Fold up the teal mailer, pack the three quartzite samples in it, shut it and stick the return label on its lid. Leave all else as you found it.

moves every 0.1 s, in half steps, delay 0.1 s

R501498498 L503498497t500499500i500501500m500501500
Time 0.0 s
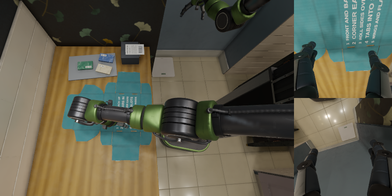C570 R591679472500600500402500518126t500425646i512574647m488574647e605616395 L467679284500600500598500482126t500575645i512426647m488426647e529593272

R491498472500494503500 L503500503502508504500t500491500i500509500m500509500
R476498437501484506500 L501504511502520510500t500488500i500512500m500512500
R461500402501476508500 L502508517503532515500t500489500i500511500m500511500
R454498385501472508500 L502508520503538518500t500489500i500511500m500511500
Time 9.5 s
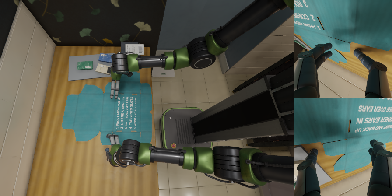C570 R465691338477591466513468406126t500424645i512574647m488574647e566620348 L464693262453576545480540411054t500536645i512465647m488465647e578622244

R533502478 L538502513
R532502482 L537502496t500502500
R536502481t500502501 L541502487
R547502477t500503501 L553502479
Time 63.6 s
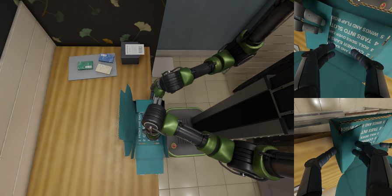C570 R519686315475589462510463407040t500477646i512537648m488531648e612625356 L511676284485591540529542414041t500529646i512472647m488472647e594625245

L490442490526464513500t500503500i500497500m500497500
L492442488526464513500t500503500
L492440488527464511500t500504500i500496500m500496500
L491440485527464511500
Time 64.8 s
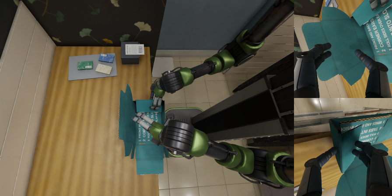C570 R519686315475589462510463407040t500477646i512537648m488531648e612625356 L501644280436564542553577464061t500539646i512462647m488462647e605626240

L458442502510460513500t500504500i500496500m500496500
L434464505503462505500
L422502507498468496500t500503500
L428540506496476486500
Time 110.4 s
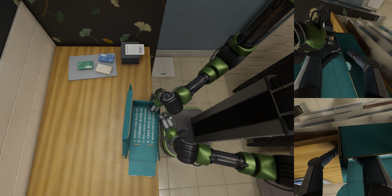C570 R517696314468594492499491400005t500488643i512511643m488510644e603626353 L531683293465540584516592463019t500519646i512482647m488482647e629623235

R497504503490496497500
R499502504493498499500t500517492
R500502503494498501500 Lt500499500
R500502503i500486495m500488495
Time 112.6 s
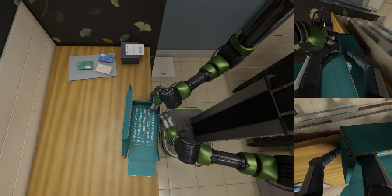C570 R517696315469594485501485401004t500490643i512511644m488510644e605626354 L533681292465541584516591463019t500519645i512483647m488483647e632622235

L449438451488516496500t500496499i500503499m500503499
L413454461487514494500t500499500i500501500m500501500
L393474493485514496500t500497499i500503499m500502499
L388488527485514496500t500500501i500500501m500501501
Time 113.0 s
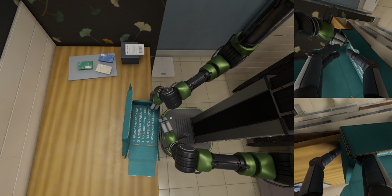C570 R517696315469594485500485401004t500490643i512511644m488510644e605626354 L522671285474548584514588454012t500515644i512486646m488485646e619625239

L392494557485512496500t500497499i500502499m500502499
L402496573484512497500t500492497i500506498m500506498
L428500591484510497500t500501500i500499500m500500501
L455504610487508497500t500503502i500498501m500498501
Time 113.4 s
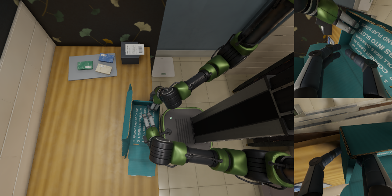C570 R517696315469594485501485401004t500490643i512511644m488510644e605626354 L505671295481555581513583446004t500510643i512489645m488489645e597626242

L476508622488506498500
Rt500515493i500484493m500487494 L483510620488504498500
L490516585
L496522546
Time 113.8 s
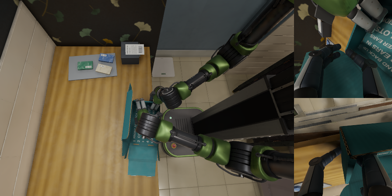C570 R517696315469594485501485401004t500489643i512511644m488510644e605626354 L500673314484561578512579440011t500515646i512487646m488486646e587624248

L501526514
L503524500
L504522495
L504522495
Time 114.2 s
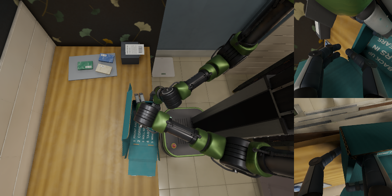C570 R517696315469594485501485401004t500489643i512510644m488510644e605626354 L500677316484561578512579440008t500511644i512487646m488486646e586624249

L504522495t500504501
L504524495t500508502
L504524495t500511504
L504524495t500515506
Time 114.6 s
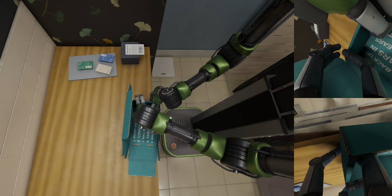C570 R517696315469594485501485401004t500489643i512510644m488510644e604626354 L500679315484561578512579440001t500505641i512487646m488486646e586624249

Lt500519507
L504520498t500523508
L504518498t500526509
Lt500529510
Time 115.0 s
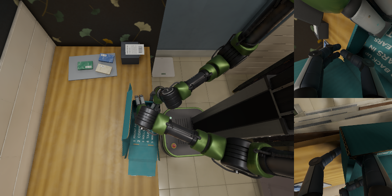C570 R517696315469594485500485401004t500489643i512510644m488510644e604626354 L500680315484561578511580440000t500502640i512487646m488486646e586624249

Rt500514494i500483492 Lt500532510
Lt500535510
Lt500537510
Lt500540509
L504524498t500542509
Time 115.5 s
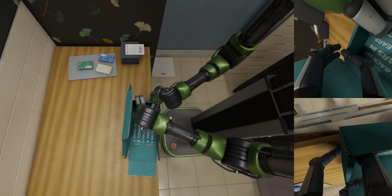C570 R517696315468594485501485401004t500489643i512510644m488510644e604626354 L500679315484560578511580441001t500504641i512487646m488486646e586624248

L504532495t500543508
L504536495t500543508
hold
hold
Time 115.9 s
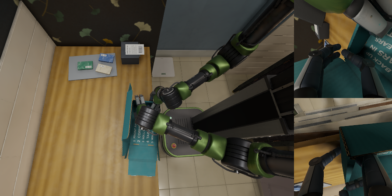C570 R517696315468594485501485401004t500489643i512510644m488510644e604626354 L500679315484560578511580441000t500504641i512487646m488486646e586624248

hold
L502538494
L502540494
L502540494
hold
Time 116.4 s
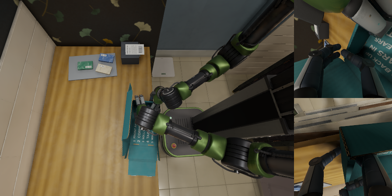C570 R517696315468594485501485401004t500489643i512510644m488510644e604626354 L500680315484560578511580441000t500502640i512487646m488486646e586624249

L502538494
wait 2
L502538494
L502542494
hold
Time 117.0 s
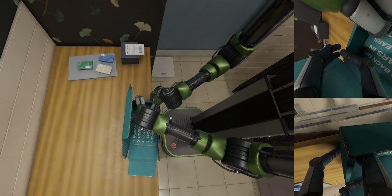C570 R517696315468594485501485401004t500489643i512510644m488510644e604626354 L500680315484560578511580441000t500500639i512487646m488486646e586624248

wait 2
Rt500512495i500485492m500489495
Rt500507498i500488494m500492497
Rt500505499i500490496m500495498
Rt500504499i500492496m500496498
Rt500504499i500494497m500497498
Rt500503499i500495498m500498499
Rt500502499m500498499
Ri500496498m500498499
Ri500495498
Rt500502500i500495499
Ri500496499
Rm500498500
L504536498
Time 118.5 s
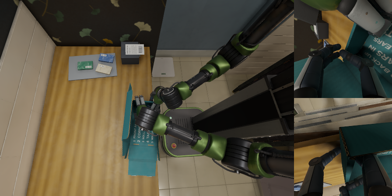C570 R517695315468594485501485401007t500487645i512511645m488511645e604626354 L500680315484560578511580441000t500500638i512487646m488486646e586624248

Rt500503499 L507536501
L507534503
L508534506
L507534501
L508538491
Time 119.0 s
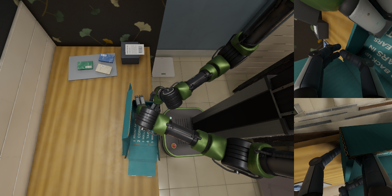C570 R517695314468594485501485401006t500487645i512511645m488511645e604626354 L500680315483560578511580441000t500500638i512487646m488486646e586624248

Ri500496499 L507540485
L505540484
L507538488
Rm500497499 L507536498
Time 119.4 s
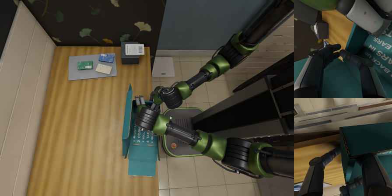C570 R517695315468594485501484401007t500488644i512511645m488511645e604626354 L500680315483560578510580441000t500499638i512487646m488486646e586624248

Ri500495498 L507534503
L508532506
L507534503
L507536498
